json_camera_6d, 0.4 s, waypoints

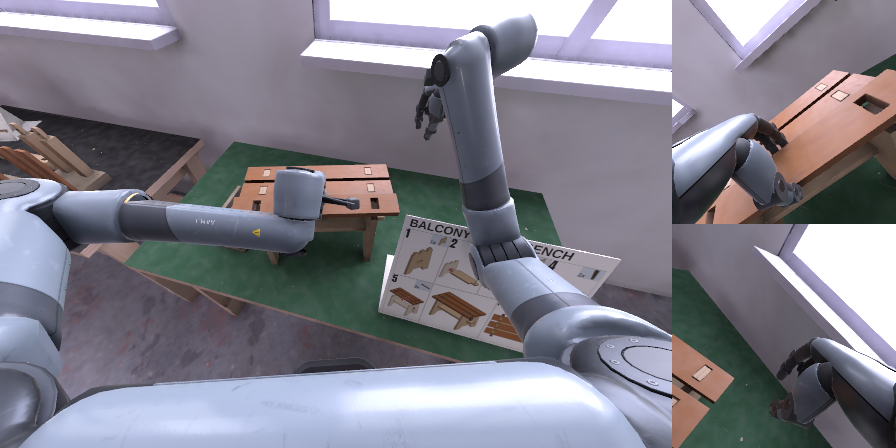R 220 -237 553, -1 58 81, -5 -81 58, 16, tips 16 24 124, 25 69 125, 6 44 75, -13 40 67. L -45 -50 567, 0 47 88, 3 88 -47, 52, tips 17 -13 124, 27 -81 124, 6 -81 124, -16 -82 121. Base. Camera 1445, 0 -59 -81
{"right": {"position": [0.220, -0.237, 0.553], "rotation": [-0.999, 0.033, -0.032, -0.046, -0.811, 0.584], "gripper": 0.016, "thumb": [0.016, 0.024, 0.124], "index": [0.025, 0.069, 0.125], "middle": [0.006, 0.044, 0.075], "ring": [-0.013, 0.040, 0.067]}, "left": {"position": [-0.045, -0.050, 0.567], "rotation": [1.000, -0.024, 0.017, 0.029, 0.881, -0.472], "gripper": 0.052, "thumb": [0.017, -0.013, 0.124], "index": [0.027, -0.081, 0.124], "middle": [0.006, -0.081, 0.124], "ring": [-0.016, -0.082, 0.121]}, "base": [0.000, 0.000, 0.000]}

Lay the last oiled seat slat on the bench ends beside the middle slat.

{"right": {"position": [0.220, -0.237, 0.553], "rotation": [-0.999, 0.033, -0.032, -0.046, -0.811, 0.584], "gripper": 0.016, "thumb": [0.016, 0.023, 0.124], "index": [0.025, 0.069, 0.125], "middle": [0.006, 0.044, 0.075], "ring": [-0.013, 0.040, 0.067]}, "left": {"position": [-0.045, -0.044, 0.574], "rotation": [1.000, -0.025, 0.018, 0.031, 0.881, -0.472], "gripper": 0.040, "thumb": [0.017, -0.012, 0.124], "index": [0.027, -0.082, 0.124], "middle": [0.006, -0.083, 0.124], "ring": [-0.016, -0.083, 0.121]}, "base": [0.000, 0.000, 0.000]}
